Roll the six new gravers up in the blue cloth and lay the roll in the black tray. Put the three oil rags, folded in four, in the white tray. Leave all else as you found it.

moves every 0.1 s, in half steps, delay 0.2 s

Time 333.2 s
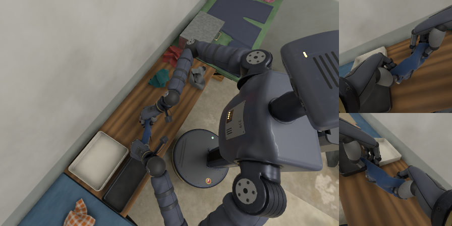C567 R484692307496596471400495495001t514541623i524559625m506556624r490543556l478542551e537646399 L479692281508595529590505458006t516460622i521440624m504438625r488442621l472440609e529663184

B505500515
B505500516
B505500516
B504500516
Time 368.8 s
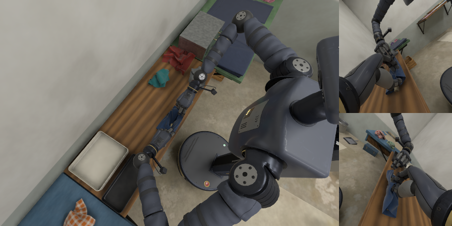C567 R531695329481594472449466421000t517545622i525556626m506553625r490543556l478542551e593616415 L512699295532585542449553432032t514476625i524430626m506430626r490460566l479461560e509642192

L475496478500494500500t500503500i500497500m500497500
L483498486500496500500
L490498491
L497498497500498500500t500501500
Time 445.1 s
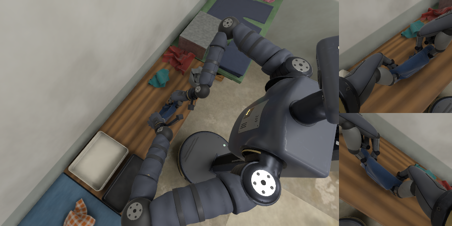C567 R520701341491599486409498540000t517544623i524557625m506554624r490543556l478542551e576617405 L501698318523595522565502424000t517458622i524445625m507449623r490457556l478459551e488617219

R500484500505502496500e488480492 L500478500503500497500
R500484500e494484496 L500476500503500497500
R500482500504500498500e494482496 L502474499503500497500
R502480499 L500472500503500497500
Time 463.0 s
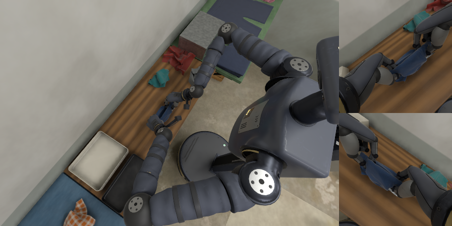C567 R515710342490597478407498536000t516543623i524557625m506554624r490542558l478542552e578625405 L498708318516597518568502427000t517458623i524445625m506450622r490458558l478459553e488623223

Rt499494501r500500502 L500504500t497506501m501491504
Rt499493500i500502499m500504500r500500502l500500502 Lt499505500i500497500m501487504r500500502l500500502
Rt500497500 L500502500t500502500i500497500m501486504r500500502
Rt500497500i500505500m499505500r500500502l500500502 Lt501504500i500495500m500485503r500500502
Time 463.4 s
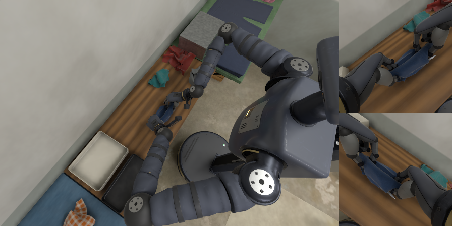C567 R515710342490597478407498536009t514534625i524558626m507558625r490541562l479540557e578625405 L498708318516597518568502427007t514465624i524443625m506445624r490459563l478461559e488623223

Rt501499500r500500502 L500500500m500489502r500500502
Rt501496500i500505500m500505500 Lt500505500i500495500m500489501l501500500
Rm500503500r500499501l500499501 Lt500503500r500501501
R500498500t500498500r500499501 L500498500r500501501
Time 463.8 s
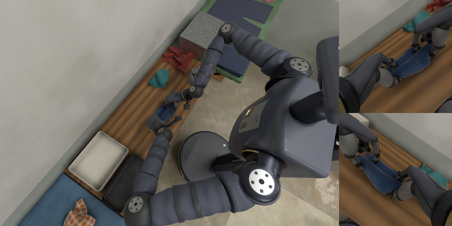C567 R515710342490597478407498536018t515530625i524563626m506563625r490541565l478540559e578625405 L498708318516597518568502427021t515469624i524437625m507430626r490459565l478461560e488623223

Ri500501500 Lm500499500
Rt500497500i500503500m500503500 Lt500503500i500497500m500503499
Lm500505499
hold
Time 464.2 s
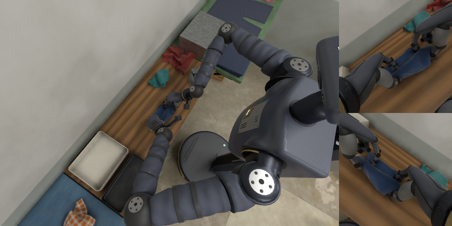C567 R515709342490597478407498536023t515528625i524565625m506566625r490540566l478539559e578625405 L498708318516597518568502427026t515472624i524435625m507427626r490460566l479461560e488623223

hold
Rt500497500i500503500m500503500 Lt500503500i500497500m500498500
L500498500
hold
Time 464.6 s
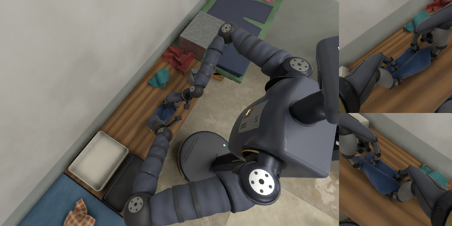C567 R515709342490597478407498536029t515525625i524568625m506569625r490540566l478539559e578625405 L498708318516597518568502427028t515474624i524432625m507431625r490460566l479461560e488623223

R500498500
Rt500497500i500503500m500503500 Lt500503500i500497500m500498500
hold
hold
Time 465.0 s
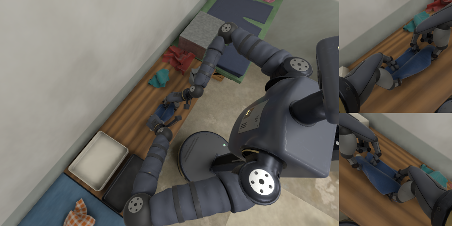C567 R514709342490597478407498536034t515522625i524571625m506571625r490540566l478539559e578624405 L498708318516597518568502427033t515477624i524429625m507428625r490460566l479461560e488623222

hold
Rt500497500i500503500m500503500 Lt501504500i500497500m500497500
R500498500 L500498500
hold
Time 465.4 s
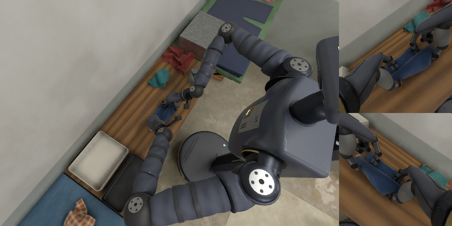C567 R514709342490597478407498536039t515520625i524574625m506574625r490540566l478539559e578624405 L498708318516597518568502427038t515480624i524426625m507427626r490460566l479461560e488623222

Lt500501500
Rt500497500i500503500m500503500 Lt500503500i500497500m500497500
hold
hold
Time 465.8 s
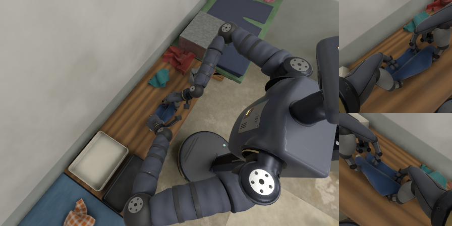C567 R514709342490597478407498536044t515517625i524576625m506577625r490540566l478539559e578624405 L498707318516597518568502427044t515483624i524424625m507424626r490460566l479461560e488623222

hold
Rt501496500i500503500m500503500 Lt500503500i500497500m499497500
R502498499
hold
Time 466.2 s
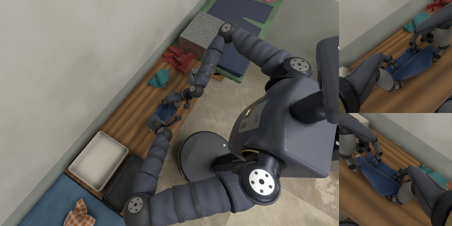C567 R514709342490597478407498536052t515514625i524580625m506580626r490540566l478539559e578624405 L498707318516597518568502427051t515486624i524420625m506420626r490460566l479461560e488623222

Lm500498500
Rt500497500i500503500m500503500 Lt500503500i500497500m500496500
hold
hold
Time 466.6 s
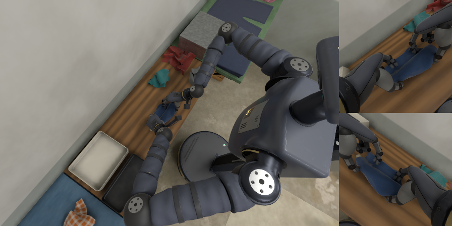C567 R515709342490597478407498536056t515511625i524582625m506582625r490540566l478539559e578624405 L498707318516597518568502427055t515488624i524418625m506418626r490460566l479461560e488623222

hold
hold
hold
R500482500t500499500i500502500m500501500 L500484500t500502500i500498500m500499500
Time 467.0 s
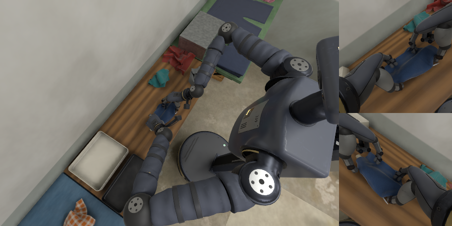C567 R515709342490597478407498536060t515509625i524584625m506584625r490540566l478539559e578624405 L498707318516597518568502427059t515490624i524416625m506415625r490460566l479461560e488623222

R501464502t500497500i500503500m500503500 L499468498t500503500i500497500m500498500
R504456505 L498458494
R507456506e509462511 L496458491
R510458513501498502500e513464510 L494462485501502502500
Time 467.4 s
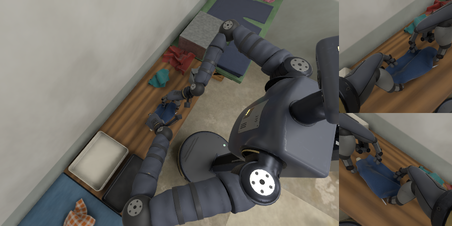C567 R515702343490597478407498536064t515507625i524586625m506587625r490540566l478539559e579620407 L498702317516597518568502427064t515492624i524414625m506414625r490460566l479461560e488619221

R513462520503494501500 L491466478499506503500
R520466526505490502500 L487468471500510504500e508464464
R524466531508486503500 L486468462501512508500
R526470535508484503500 L485470459501512508500
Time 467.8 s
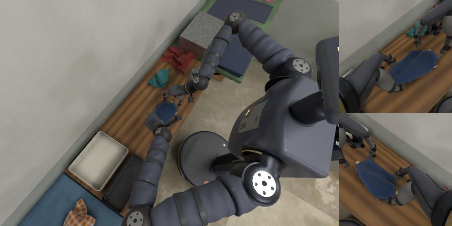C567 R518694347489597480405496532065t515507625i524587625m506587625r490540566l478539559e585612411 L496694313515597517565504424064t515493624i524413625m506414625r490460566l479461560e490612214

R525474533506486504500 L485474461501512508500e525490441
R521480528506488504500 L488482466501512506500e524500450
R516488522505490502500 L492490475500508504500e518502466
R507494512 L494494487499504503500
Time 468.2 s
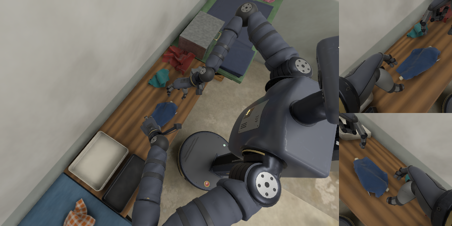C567 R524688355488598485402491520065t515507625i524587625m506587625r490540566l478539559e595606415 L492688303510598517557508418064t515493624i524413625m506414625r490460566l479461560e495609202

hold
L498500501500500500500
hold
hold
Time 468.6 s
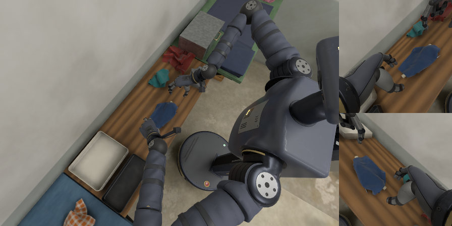C567 R524687356488598485402491519065t515507625i524587625m506587625r490540566l478539559e597605416 L492687302509598517556509417064t515493624i524413625m506414625r490460566l479461560e496609200

hold
hold
R498502501502496504500 L498502501503504503500
R494504501503490507500i500499500 L496506502507510506500
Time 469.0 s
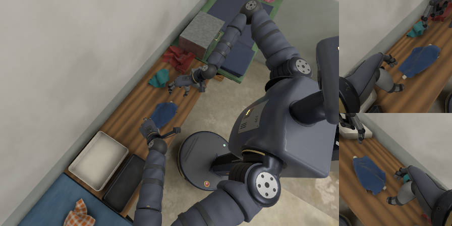C567 R524687356488598485402491519065t515507625i524587625m506587625r490540566l478539559e597605416 L492687302509598517556509417064t515493624i524413625m506414625r490460566l479461560e496609200

R490506502505486511500t500501500m500499500 L492508501508514509500
R488508503506484513500 L490508502511516511500
R486508502504482515500 L488510503513520510500
R484508503506478519500t500499500e513524505 L486512504514522512500t500498500i500501500m500501500
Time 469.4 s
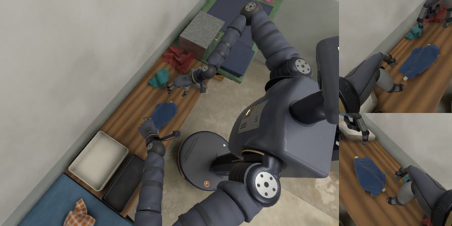C567 R522689356482597487402483509064t515507625i524586625m506587625r490540566l478539559e599608417 L490689303505597522546517413064t515493624i524413625m506414625r490460566l479461560e497611198

R482510503505476522500t500501500e518528506 L486514504516522513500t500499500e504510494
R482512503503476523500t500499500e512522503 L485514504519524514500e509526490
R482512503503476523500t500504500i500497500m500497500e528546505 L485514504520524511500
R482512503501476523500t500501500i500499500m500499500 L483516501522524510500
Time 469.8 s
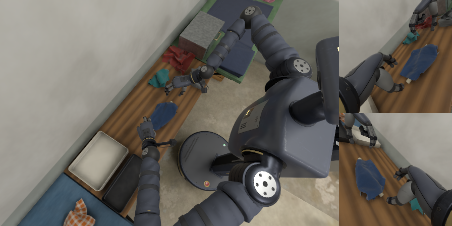C567 R517691357469594486406468491064t515507625i524586625m506586625r490540566l478539559e602613418 L487692304501594533528532409063t515492624i524414625m506414625r490460566l479461560e498615197

R481512506499476524500t500503500i500498500m500498500 L484516503522526510500
R481512506499474524500t500499500i500501500m500501500 L482516503521524508500t500499500i500501500m500501500
R481512506499476522500 L482516503522522506500
R480512504496478521500 L484514503521522504500
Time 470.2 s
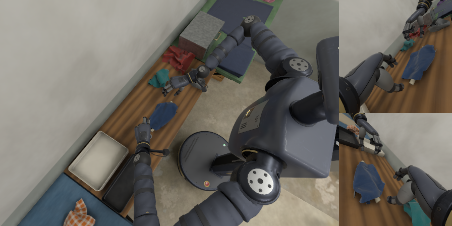C567 R512693357455587478418450471061t515509625i524584625m506585625r490540566l478539559e610628418 L482695306502587550505549413062t515492624i524415625m506415625r490460566l479461560e499623197

R483512505496480521500 L485512504519520503500
R486512508497482519500t500499500 L486512504519518503500
R488510507496486515500t500504500i500497500m500497500l501500499 L488512503516516502500
R489506505495488513500t500501500i500499500m500499500l501500500 L490510502513514501500t500499500i500501500m500501500
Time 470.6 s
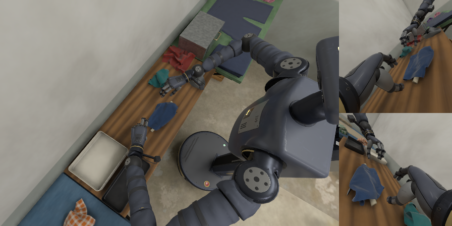C567 R508695358448580470430440462062t515508625i524585625m506585625r490540566l478539559e620650412 L479698307508580560493561421061t515491624i524415625m506415626r490460566l479461560e498629201

R490504502496490511500t500503500i500498500m500498500 L490506502511510500500
R492502501497494508500t500499500i500501500m500501500 L494506502506506499500
hold
hold
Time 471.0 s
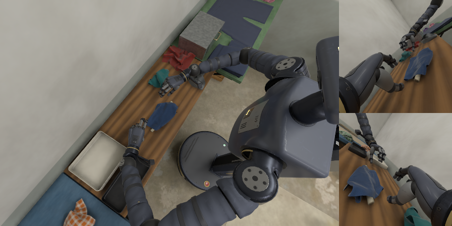C567 R506697359445575463438434458058t515510625i524583625m506584625r490540566l479539559e622661405 L478699307513574566486567427060t515491624i524416625m506416626r490460566l479461560e497633205

L500498500500500500500
R500500500500498500500
R500500500
hold
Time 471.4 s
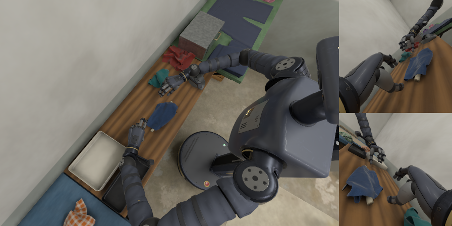C567 R506697359444574463438433458060t515510625i524584625m506585625r490540566l479539559e622661405 L478699307513574566486567427060t515491624i524416625m506416626r490460566l479461560e497633205

R500500500500502500500i500499500m500499500
R498500496501506497500t500504499i500497500m500497499r500500499l500500499 L503500501496496502500t500499500i500501500
R498500494503508492500t500501500i500499500m500498500r500500501l500500501 L503498501494492501500t500499500
R497498493504512489500t500504500i500497500m500497500r499500500l500501500 L502498504489490500500t500495500i500503500m500503500r500500499
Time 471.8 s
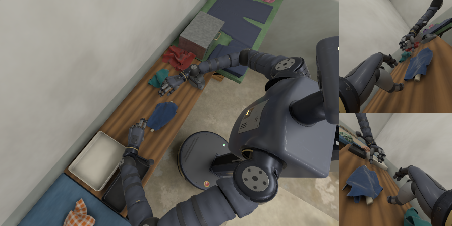C567 R506697359445575464437434459058t515510625i524583625m506583625r490540566l479539559e621660405 L478699308512575565486566426059t515490624i524416625m506416626r490460566l479461560e497633205

R495498489504514489500t500501500i500499500m500500501r500500501l500500501 L502498506487488499500t500497500r500499500
R493496488503514488500t499500500 L505498507487484499500t500494500i500503500m500503499r500500499
R493496488503516486500t499500500i500499500m500499500 L503496507486482497500t500499500m500502500r500500501
R493498490504520483500 L503496507484482498500t500496500i500502500m500502500r500501500
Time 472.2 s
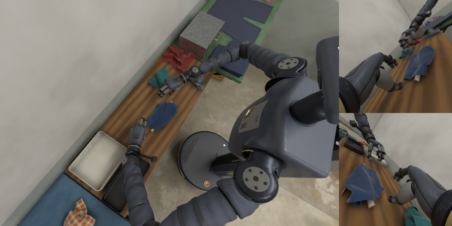C567 R505697356448581471428441464054t515513624i524581625m506582626r490540566l479539560e615649412 L478699308506581559495559419053t515486624i524419625m506419625r490459566l479461560e497630202

R493500490505520481500m500499500 L504498509481482497500t499500500
R493502490504522479500t501505500i500498500m500498500r500500499l500500499 L505498511481480495500t500496500i500502500m500502500r500500499
R493502488504522479500t500502500i500499500 L506498513481480495500t500500499i500502500r500499500
R491500489501522478500t501504499i500498500m500497499 L506498513480480493500t500496500i500502500m500502500
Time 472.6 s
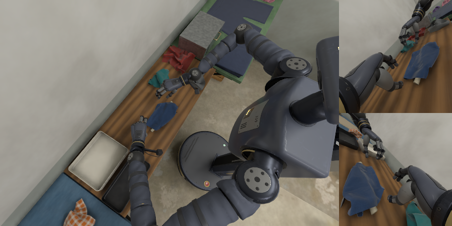C567 R503696354456588481416452476052t515514625i524580625m506581626r490540566l479539560e599629415 L479699310501588548509547412048t515484625i524421625m506421625r490460566l479461559e497627202

R490500487501524476500t500500499i500499500m500499500e431442477 L504496514479478492500t500501500i500502500r500500501
R490502487499524477500t500499500m500499500r500500501e434442474 L504496514479478492500t500496500m500502500r500500499
R489500485497524477500t500499500 L504498514481478491500t500500501i500502500r500501500
R489500485497524477500t500505500i500498500m500498500r500500499 L504498515482478488500t500496500i500502500m500502500r500500499
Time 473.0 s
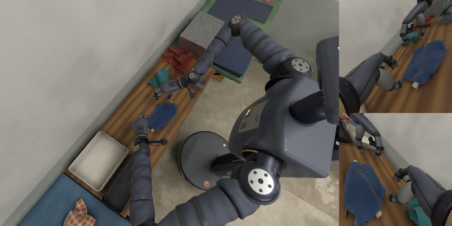C567 R502697352469594488406468492048t515516624i524578625m506578625r490540566l479539559e585616411 L479699313500594533526532409044t515482624i524423625m506423625r490460566l479461559e493621206

R490500487498522479500t500502500r499500500 L504498514482480488500t499500500i500502500r500500501
R489500489496522480500t500504500i500498500m500498500e465478474 L504498514482482488500t500500499
R489502489494522481500t500500501i500498500r500500501e474492481 L504500514482482488500t500500499i500502500m500502500
R490512487491520480500t500503500m500498500r501500500e473500479 L503508516484480487500t500499500
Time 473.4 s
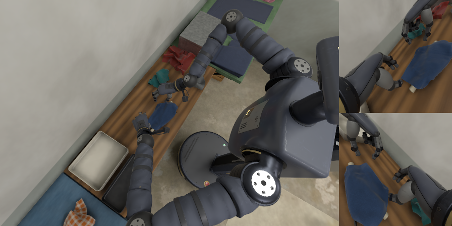C567 R500697349482598490402483510043t515518624i524577625m506577625r490540566l479539559e575609404 L480699315505598520543516411040t515480624i524425625m506425625r490460566l479461559e490615214

R488522488489520481500t500501500i500498500e468502472 L502520519483480486500i500502500m500502500e485486552
R487528490490520482500t500504500i500498500m500498500r500500499 L503528518486484487500t500496500i500502500m500502500r500500499e487494556
R488526492494516485500t500499500i500499500m500499500r499500500 L501526517489488489500t500499500i500501500e491500545
R496518495497508493500 L501516508495492493500e496502526
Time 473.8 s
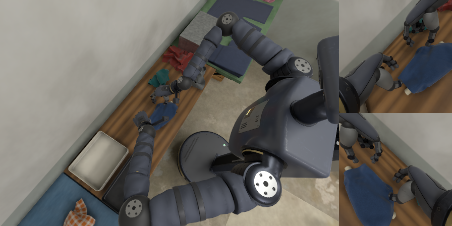C567 R498702347495599484403499526039t515521624i524574625m506575625r491540566l479539559e568610399 L481702318513599510556501417036t515479624i524428625m506427625r490460566l479461559e486612225

R499506498499502498500l500500501 Le499500507
L503498501500500500500
hold
hold
